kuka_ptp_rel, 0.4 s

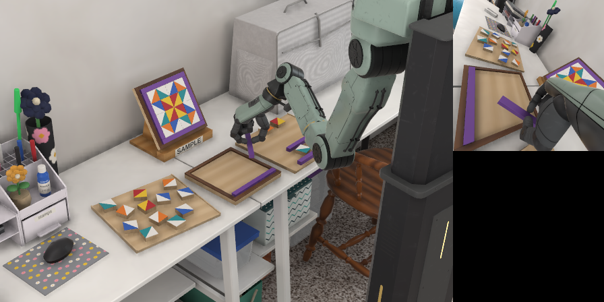R joints 21 19 90 35 -96 -67, 611 -73 81, 0 -1 -100, 60 80 -1, 2, tips 22 40 129, 24 70 131, 8 54 76, -13 51 67. Torso joints 624. Base. Camera -896 1241 1283, 66 -54 -53, -63 -78 1

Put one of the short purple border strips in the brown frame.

PTP_REL {A1 -10.55, A2 -0.13, A3 -1.29, A4 2.23, A5 -6.83, A6 -12.12}
GRIP(0.3)
